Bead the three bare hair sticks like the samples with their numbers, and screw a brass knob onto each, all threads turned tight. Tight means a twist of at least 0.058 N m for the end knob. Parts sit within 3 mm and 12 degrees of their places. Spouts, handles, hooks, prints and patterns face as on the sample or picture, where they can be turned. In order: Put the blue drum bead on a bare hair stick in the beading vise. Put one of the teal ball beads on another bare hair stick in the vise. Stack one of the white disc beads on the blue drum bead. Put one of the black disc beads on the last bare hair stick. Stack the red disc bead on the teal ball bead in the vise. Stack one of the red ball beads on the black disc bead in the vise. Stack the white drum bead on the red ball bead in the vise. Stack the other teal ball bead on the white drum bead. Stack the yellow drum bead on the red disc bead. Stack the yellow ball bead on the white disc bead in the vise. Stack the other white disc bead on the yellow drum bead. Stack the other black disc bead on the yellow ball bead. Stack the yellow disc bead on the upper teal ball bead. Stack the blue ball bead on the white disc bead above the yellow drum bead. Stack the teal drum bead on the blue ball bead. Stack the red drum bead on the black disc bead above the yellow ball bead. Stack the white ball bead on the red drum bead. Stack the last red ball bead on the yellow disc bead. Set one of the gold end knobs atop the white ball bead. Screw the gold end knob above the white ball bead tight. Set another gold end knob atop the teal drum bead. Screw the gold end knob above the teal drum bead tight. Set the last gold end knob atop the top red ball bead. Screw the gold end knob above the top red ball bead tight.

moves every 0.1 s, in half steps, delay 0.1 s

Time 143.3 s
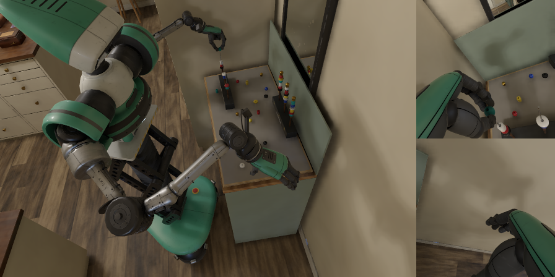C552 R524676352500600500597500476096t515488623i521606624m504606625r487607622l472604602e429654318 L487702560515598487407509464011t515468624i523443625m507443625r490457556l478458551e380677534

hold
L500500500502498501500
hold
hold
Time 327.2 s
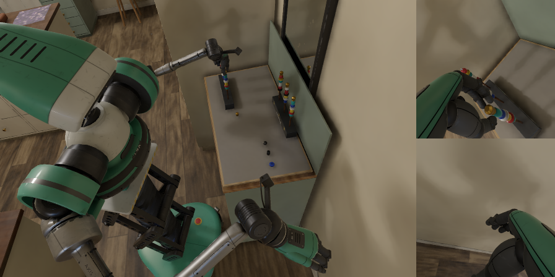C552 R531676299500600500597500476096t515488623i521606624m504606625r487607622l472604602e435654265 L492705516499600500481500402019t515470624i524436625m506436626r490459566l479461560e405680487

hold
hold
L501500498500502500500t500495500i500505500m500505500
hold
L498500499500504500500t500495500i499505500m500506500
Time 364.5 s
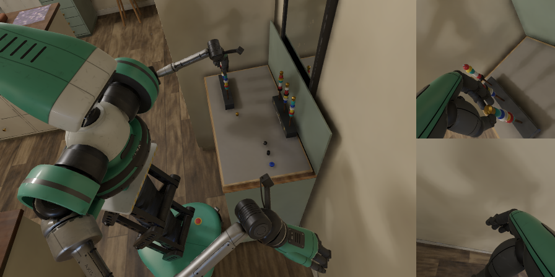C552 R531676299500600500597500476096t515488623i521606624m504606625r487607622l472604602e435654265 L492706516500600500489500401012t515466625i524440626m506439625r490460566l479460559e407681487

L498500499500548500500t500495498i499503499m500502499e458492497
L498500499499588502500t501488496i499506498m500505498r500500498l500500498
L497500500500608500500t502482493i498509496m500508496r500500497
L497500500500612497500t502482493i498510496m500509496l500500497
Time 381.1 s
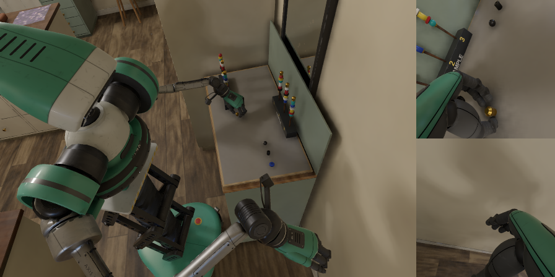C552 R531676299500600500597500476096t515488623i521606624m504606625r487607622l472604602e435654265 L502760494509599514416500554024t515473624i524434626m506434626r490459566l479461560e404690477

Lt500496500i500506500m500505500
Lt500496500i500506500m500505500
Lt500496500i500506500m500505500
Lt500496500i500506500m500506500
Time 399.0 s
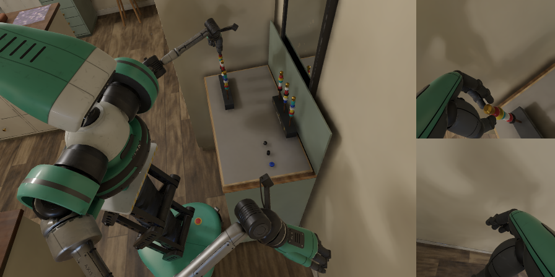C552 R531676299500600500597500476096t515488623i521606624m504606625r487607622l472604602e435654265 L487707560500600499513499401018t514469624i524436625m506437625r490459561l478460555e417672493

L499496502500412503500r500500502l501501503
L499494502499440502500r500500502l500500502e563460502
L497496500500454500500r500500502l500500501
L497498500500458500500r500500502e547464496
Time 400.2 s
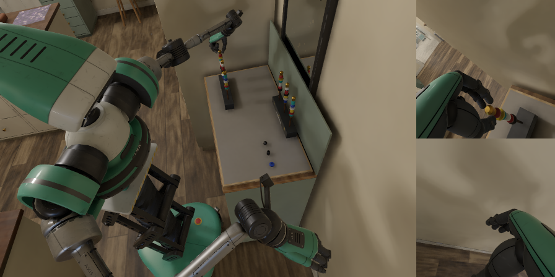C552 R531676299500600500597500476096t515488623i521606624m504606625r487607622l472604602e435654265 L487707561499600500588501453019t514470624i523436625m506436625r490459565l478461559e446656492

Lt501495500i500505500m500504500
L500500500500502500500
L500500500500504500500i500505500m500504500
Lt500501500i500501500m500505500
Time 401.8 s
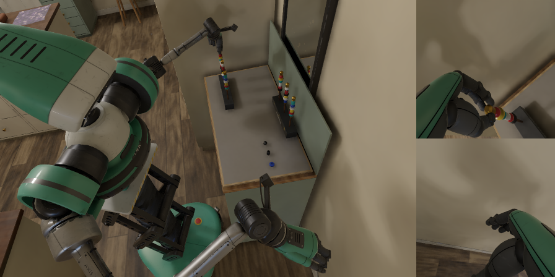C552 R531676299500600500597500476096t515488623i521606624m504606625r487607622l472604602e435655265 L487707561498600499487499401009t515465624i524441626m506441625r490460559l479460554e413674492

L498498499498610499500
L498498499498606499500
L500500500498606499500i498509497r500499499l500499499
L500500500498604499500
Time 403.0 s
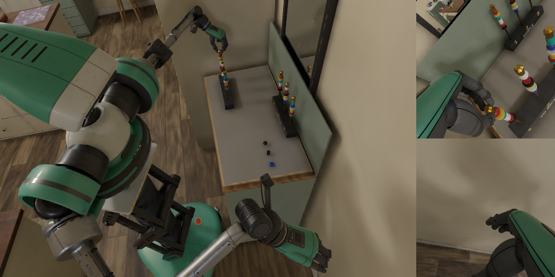C552 R531676299500600500597500476096t515488623i521606624m504606625r487607622l472604602e435655265 L487707561499600500403499525009t515464624i524440626m506441625r490458556l478458551e425658498

L500498497499492502500t501497499i500502499m500502499r500499500
L501500496499466502500t500501500i500499500m500499500r500501500
L500500497500438500500t500501500i500498500r500501500e424554485
L497498497500422500500t501501500i500497500m500498500
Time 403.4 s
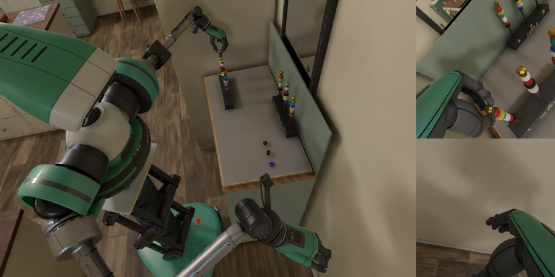C552 R531676300500600500597500476096t515488623i521606624m504606625r487607622l472604602e435655265 L487707561499600499401499516011t514466624i524440625m506441625r490457556l478458551e422661497

L498498496500408500500t501502500i500497500m500497500
L500500497501398498500
L501500498501394498500m500499500
L503498497500392500500t500501500
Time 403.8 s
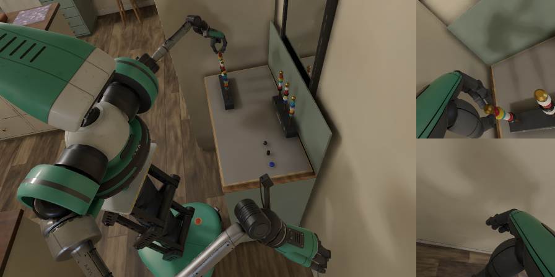C552 R531676299500600500597500476096t515488623i521606624m504606625r487607622l472604602e435654265 L486707561498600500412498452016t515468624i524437626m506437625r490458556l478458551e407671492

L503498500500390500500i500499500r500500501
L503500500500388500500t500501500r500501502l500501501
L504500501500388500500l500501503
L504500501499388502500t500501500r499499504l500501503e579470517
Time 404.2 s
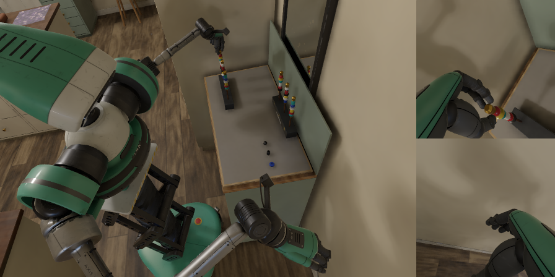C552 R531676299500600500597500476096t515488623i521606624m504606625r487607622l472604602e435654265 L487707560499600499473499404018t515469624i524436626m506437625r490459557l478459551e409673492

L502500501499386502500i500501500r500500504
L502498501500388503500t500501500l501502503
L499494502500414503500r500500502l501502503
L497492503500442503500r500500502
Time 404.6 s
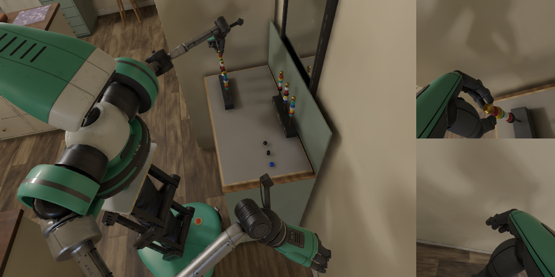C552 R531676299500600500597500476096t515488623i521606624m504606625r487607622l472604602e435654265 L488708560500600500552500414019t515470624i524436626m506436625r490459561l478460555e428666494

L497498500499458502500l500500502
L498498499500462500500r500500502e542466498
L500500500500462500500r500500502l500500502
L499498502500464500500
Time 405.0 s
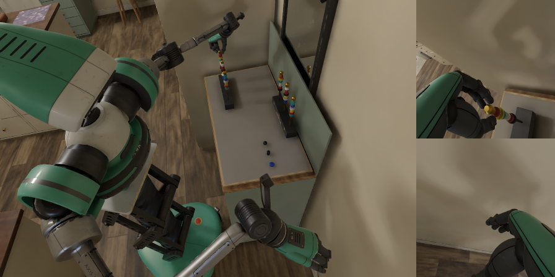C552 R531676299500600500597500476096t515488623i521606624m504606625r487607622l472604602e435654265 L488707560499600500579501439019t515470624i524436626m506436625r490459564l478461558e439659494

L500498500500480500500r500501501
L501498498500494500500r500501501
hold
hold
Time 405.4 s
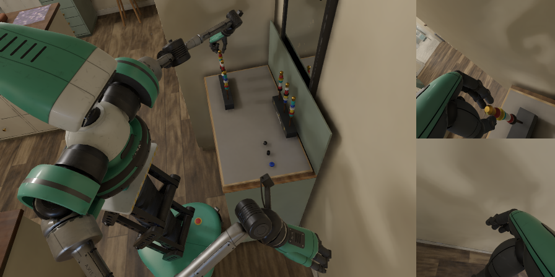C552 R531676299500600500597500476096t515488623i521606624m504606625r487607622l472604602e435654265 L488707561499600500588501453019t515470624i524436626m506436625r490460565l478462559e446656492

L500500500500502500500t500497500i500504500m500503500
Lt500496500i500506500m500505500
L500500500500504500500t500496500i500506500
L500500500500506500500t500496500i499504500m500505500
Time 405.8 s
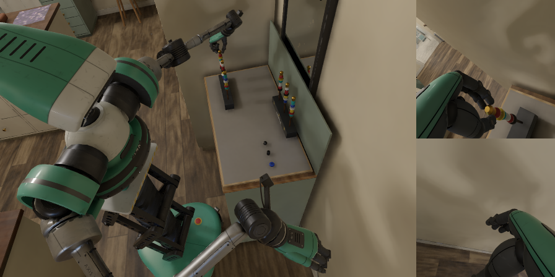C552 R531676299500600500597500476096t515488623i521606624m504606625r487607622l472604602e435654265 L487707561499600500588501452014t515468624i524439626m506439625r490460566l478462559e446656492

L501500498500520500500t501500500i499503499m500501500
L501500498498534499500t501495498i499505498m500502498r500500499e452516515
L501500498498540499500t501490496i499508497m500505497r500500497l501499498
L500500500500540500500t501487496i498509497m500507497l501499497e455536502
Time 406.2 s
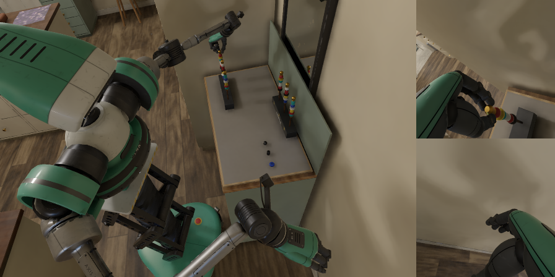C552 R531676299500600500597500476096t515488623i521606624m504606625r487607622l472604602e435654265 L487707561499600500580501440011t515467624i524441626m506441626r490460566l478462559e440658494

L500498500500542500500r500500497e460542496
L501500498500560500500r500500497l501500498
L500500497500586500500l500500498
L497500497498604499500r500500497l500500498
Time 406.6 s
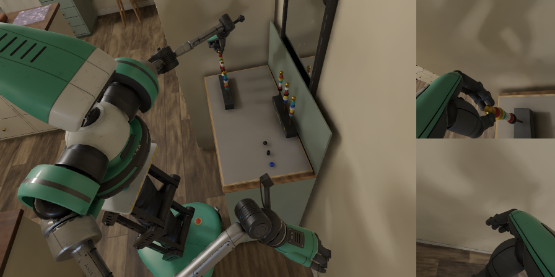C552 R531676299500600500597500476096t515488623i521606624m504606625r487607622l472604602e435654265 L488707561499600499555500416009t515465624i524441626m506441625r490460562l479461556e429666494

L498500499500612497500l500500498
L498500499501612498500r500499497l500499498
L498500499501612498500e439510489
L498500499500610500500
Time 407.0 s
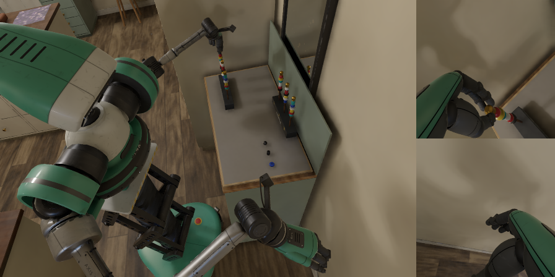C552 R531676299500600500597500476096t515488623i521606624m504606625r487607622l472604602e435654265 L487707561499600499479499402009t515465624i524441626m506442625r491460559l479460553e411674491

L498500499498608499500t500488496r499499498l500499498
L498500499498608499500
L498500499498608499500
L498500499498600499500t500489496r500498499l500499499
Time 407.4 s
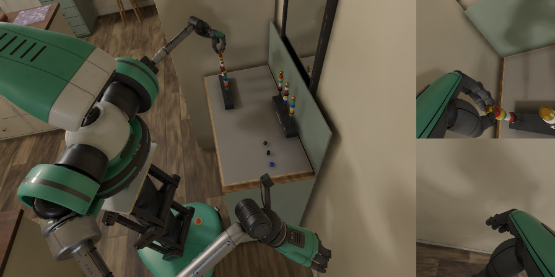C552 R531676299500600500597500476096t515488623i521606624m504606625r487607622l472604602e435654265 L487707561498600500415498447009t515465624i524441626m506441625r490459556l478459551e407672492

L498500499498588499500
L498500499498580499500
L498500499498562499500
L498498499498532499500
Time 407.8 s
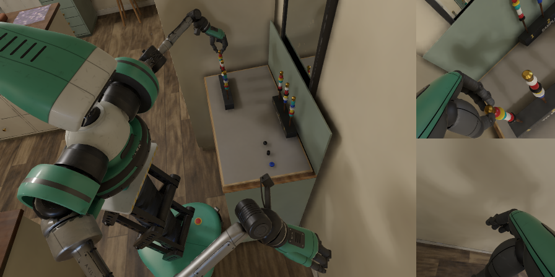C552 R531676299500600500597500476096t515488623i521606624m504606625r487607622l472604602e435654265 L487707561499600501401499511009t515465624i524441626m506441625r490457556l478458551e420662497

hold
Lt500490497m499505497
Lt500489496m499506497
Lt500494498i499505498m500503498
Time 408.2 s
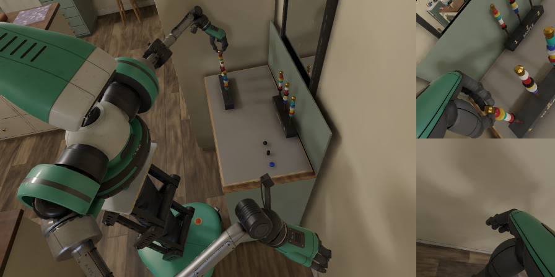C552 R531676299500600500597500476096t515488623i521606624m504606625r487607622l472604602e435654265 L487707561499600500403499525009t515465624i524441626m506441625r490457556l478458550e425658498

L498498499499498502500t500499500i500501500m501500500
L498500499499484502500t501501500i500499500m501499500
L500500497500454500500t501502500i500498500m500499500
L497500497500432500500t501502500i500498500m500498500
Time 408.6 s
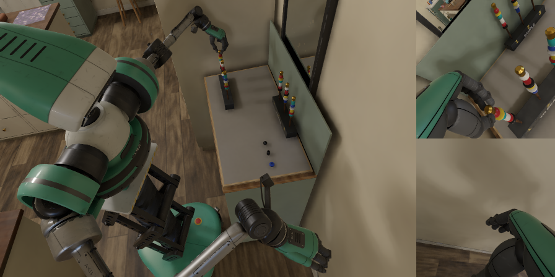C552 R531676299500600500597500476096t515488623i521606624m504606625r487607622l472604602e435654265 L487707561499600500402499521011t514466624i524440626m506440625r490457556l478458550e424659498

L497498497500416500500t501502500i500497500m500497500
L498498499500404500500
L501500498500396500500t500501500i499498500e458540476
L504500498501390498500t500499500
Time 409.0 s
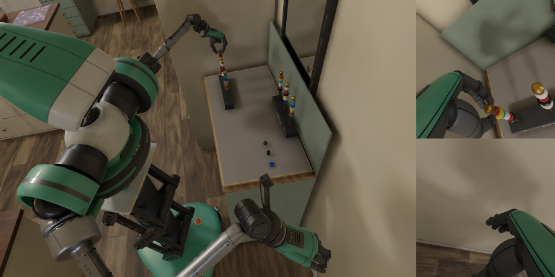C552 R531676299500600500597500476096t515488623i521606624m504606625r487607622l472604602e435654265 L486707561498600500407498463017t515469624i524437626m506437625r490457556l478458550e409670493

L504498498501388498500t500499500
L503498500500388500500
L503498500500386500500t500501500i500499499r500502502l500501502
L504498501500386500500l501502502
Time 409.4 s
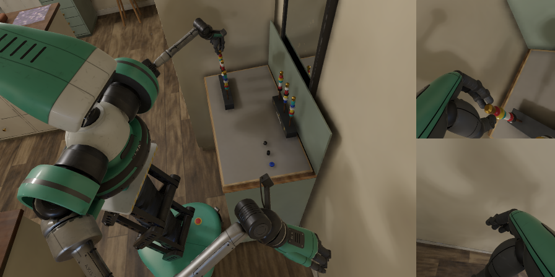C552 R531676299500600500597500476096t515488623i521606624m504606625r487607622l472604602e435654265 L487707560499600499463499407017t515468624i523436626m506437625r490457556l478458550e409675491

L504500501499388502500r500503504l501502503
L503500500497388503500t500501500i501500500r500501505l501502503
L502496501500398503500i500501500l500501505
L499494502500424503500r500500503
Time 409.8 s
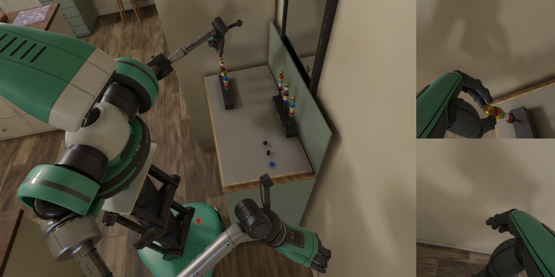C552 R531676299500600500597500476096t515488623i521606624m504606625r487607622l472604602e435654265 L488708560500600499543499410019t515469624i524435625m506436625r490460560l479460554e426671493

L497494500500444503500r500500502e558456501
L497498500499454502500r500500502l501500502
L499498502500454500500r500500502e555456493
L499498502500464500500r500500502
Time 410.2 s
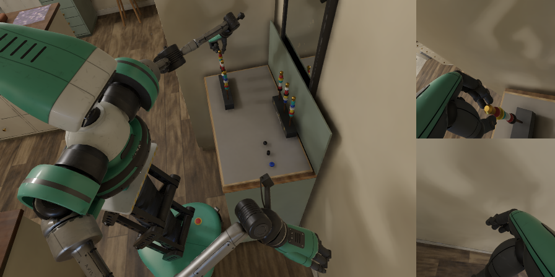C552 R531676299500600500597500476096t515488623i521606624m504606625r487607622l472604602e435654265 L488707560499600500579501439018t515470624i523436625m506436625r490460563l478461558e441662493

L499496502500482500500r500500502l500500501
hold
hold
hold
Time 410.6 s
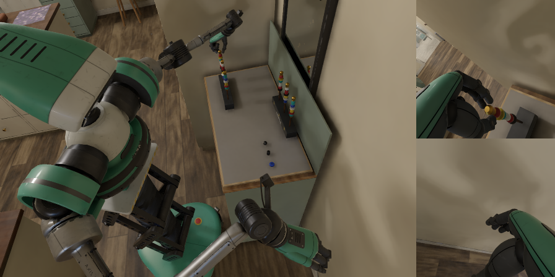C552 R531676299500600500597500476096t515488623i521606624m504606625r487607622l472604602e435654265 L488707560499600500588501453018t515470624i523436625m506436625r490460566l479461559e447658491

L500500500500502500500t500497500i500504500m500505500
L500500500500504500500
L500500500500504500500i500504500m500505500
L501500498500506500500t500497500i500505500
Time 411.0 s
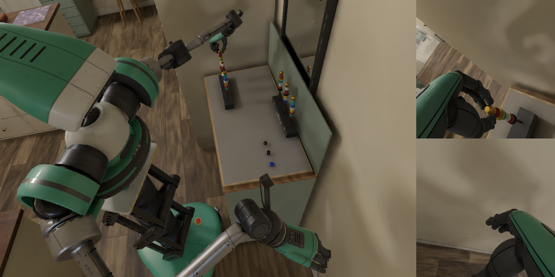C552 R531676299500600500597500476096t515488623i521606624m504606625r487607622l472604602e435654265 L487707561499600500588501452014t515468624i523439625m506440625r490460566l479461559e446658492

L501500498500522500500t500501500i501500500m500501500
L501500498498538499500t500496499i500502499m500503498r500500499e447528511
L500500497498546499500t501491497i499505498m499506497r500500497l501500497e444540506
L500500500500548500500t501487496i498507498m499507497e450544498
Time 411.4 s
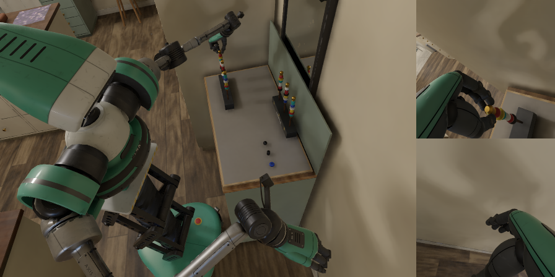C552 R531676299500600500597500476096t515488623i521606624m504606625r487607622l472604602e435654265 L487707560499600500579501439012t515467624i524439626m506441626r490460566l479461559e440661493

L500500500500558500500t501489497r500500497
L500500500500580500500t501491497r500500497l501500497
L498500499501602498500t501490497i499507498
L498498499501610498500i499508497r500500497
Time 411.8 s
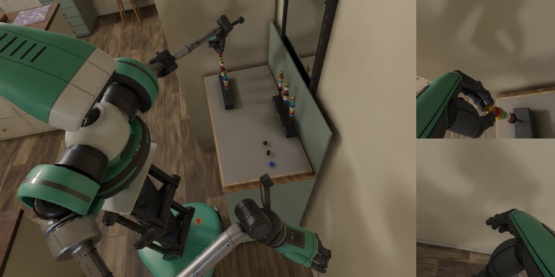C552 R531676299500600500597500476096t515488623i521606624m504606625r487607622l472604602e435654265 L487707560499600499544500410009t515465623i523440626m505442625r490460562l479461556e427670493

L497498500500610500500r500500497l500500498
L500500500500612500500l500500498
L498498499498612499500
L498498499498612499500i499507498r499499498l500499499
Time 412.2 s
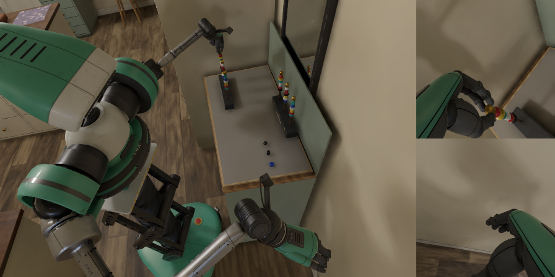C552 R531676299500600500597500476096t515488623i521606624m504606625r487607622l472604602e435654265 L487707561498600500465499406009t516465624i524440625m505443625r491460559l479461553e410676490

L498500499498612499500
L498500499498612499500
L500500500498606499500t499490496r500498499l500499499
L501500498498592499500
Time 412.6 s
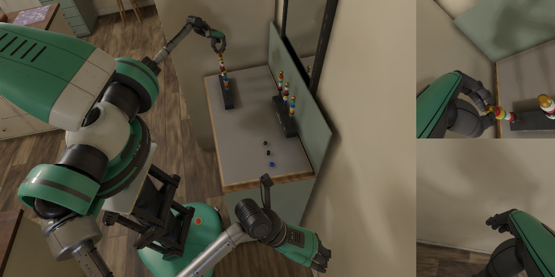C552 R531676299500600500597500476096t515488623i521606624m504606625r487607622l472604602e435654265 L486707561498600500408498462009t516464623i524439626m506442625r490459557l479460552e410672492

L500500497498580499500
L500498497498564499500
L498498499498536499500
hold
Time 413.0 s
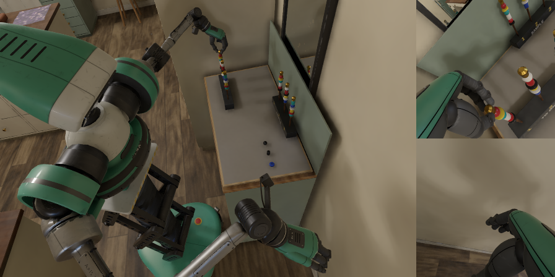C552 R531676299500600500597500476096t515488623i521606624m504606625r487607622l472604602e435654265 L487707561499600500402499520009t515465623i524441625m505442625r490458556l478459551e424661497

hold
hold
Lt500494499i499504499m500503499
L500498497499492502500t500499500i500501500m500501500
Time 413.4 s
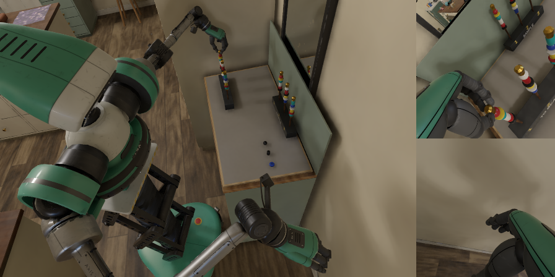C552 R531676299500600500597500476096t515488623i521606624m504606625r487607622l472604602e435654265 L487707561500600500403500525009t515465623i524441625m505442625r490458556l478459551e426659498

L498500496500466503500t500501500i500499500m500499500
L498500496500438500500t500501500i500498500m500498500
L497498497500422500500t501501500i500497500m500498500
L498498499500408500500m500499500
